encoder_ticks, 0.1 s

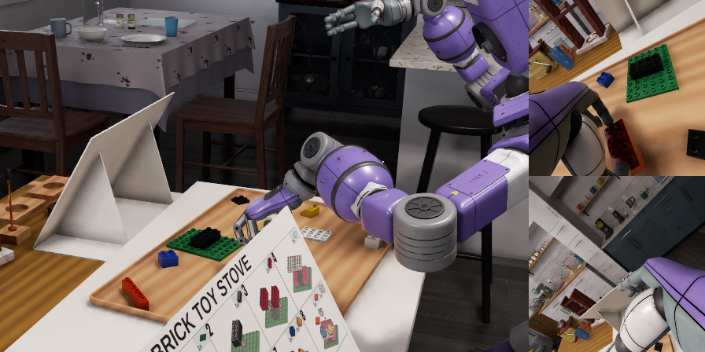R joints 76 71 3 116 -83 62 -91, 496 -248 417, 28 94 -21, 94 -31 -12, 96, tips 15 -12 123, 21 106 124, 4 106 125, -13 107 122. L joints 94 60 -62 116 45 -82 64, 547 249 50, -1 1 -100, -98 -21 1, 33, tips 15 -14 109, 16 -80 110, 6 -45 64, -10 -42 56. Torso joints 324. Base. Camera 190 1570 680, 25 -91 -33, -96 -28 3
2917,2857,2084,3363,1105,2758,1017,96,15,-12,123,21,106,124,4,106,125,-13,107,122,3114,2728,1344,3372,2560,1113,2774,33,15,-14,109,16,-80,110,6,-45,64,-10,-42,56,324,0,0,2048

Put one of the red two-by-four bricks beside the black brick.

2917,2857,2084,3363,1105,2758,1017,96,15,-12,123,21,106,124,4,106,125,-13,107,122,3122,2711,1345,3363,2555,1089,2792,18,15,-25,107,17,-69,107,6,-45,64,-10,-42,56,324,0,0,2048
